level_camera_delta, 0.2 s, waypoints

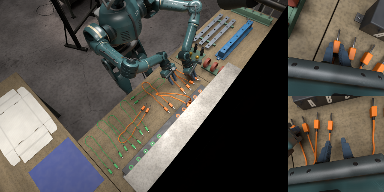R 108 1063 723, 38 86 -33, -66 0 -75, 27. L 268 1119 783, 43 86 -27, -53 0 -85, 15. Base. Camera 1134, -8 86 50, 100 9 0

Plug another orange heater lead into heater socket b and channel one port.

R503500503500501500500 L496482508498501502485
